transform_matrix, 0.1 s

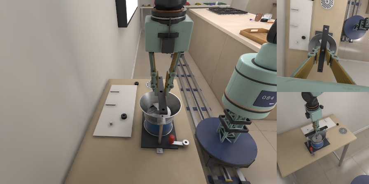R 381 -661 219, -7 1 -100, 0 100 1, 25. Camera 810 -715 527, -80 -6 -60, -6 100 -2
matrix: -0.998 0.002 -0.066 0.381 0.001 1.000 0.009 -0.661 0.066 0.009 -0.998 0.219; gripper: 0.025

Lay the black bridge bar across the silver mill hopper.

matrix: -0.998 0.003 -0.068 0.381 0.002 1.000 0.008 -0.661 0.068 0.008 -0.998 0.217; gripper: 0.012
